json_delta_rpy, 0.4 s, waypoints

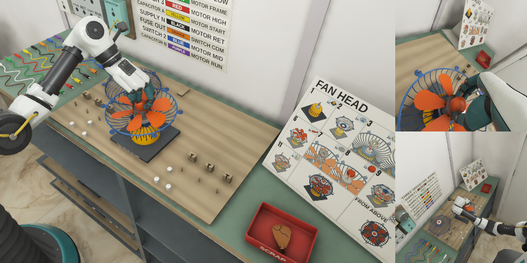R 492 -459 162, 2 1 -100, 2 -100 -1, 26, tips 11 28 124, 24 67 125, 6 69 125, -10 43 56, -22 42 51. Base. Camera -34 -890 731, 62 29 -72, 44 -90 1

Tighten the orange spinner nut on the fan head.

{"arm": {"position": {"x": -0.2, "y": -0.6, "z": -0.1}, "rotation": {"roll": -0.1, "pitch": 0.0, "yaw": -0.5}, "grip": 0.33, "thumb": {"thumb_x": 0.1, "thumb_y": -4.4, "thumb_z": 0.2}, "index": {"index_x": 0.2, "index_y": 4.3, "index_z": 0.1}, "middle": {"middle_x": -0.1, "middle_y": 4.4, "middle_z": 0.0}, "ring": {"ring_x": -0.1, "ring_y": 0.3, "ring_z": -0.1}, "little": {"little_x": 0.4, "little_y": 0.0, "little_z": 0.0}}}
